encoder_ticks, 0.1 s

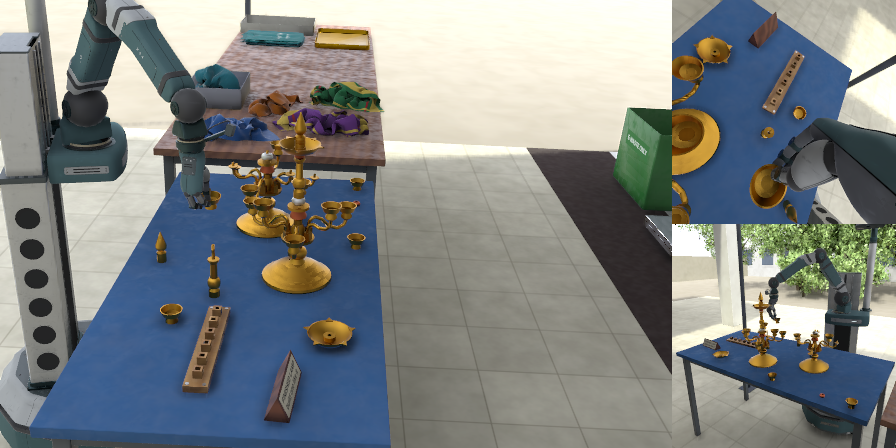R joints 59 26 98 54 60, 351 -409 228, 30 51 -81, -38 -71 -59, 0, tips 15 42 124, 20 54 125, 4 53 125. Torso joints 582. Base. Camera 260 -2044 931, 22 88 -42, 97 -22 4
2717,2348,3163,2663,2733,0,15,42,124,20,54,125,4,53,125,582,0,0,2048

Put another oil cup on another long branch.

2640,2315,3178,2684,2705,0,16,56,118,20,44,121,4,48,123,582,0,0,2048
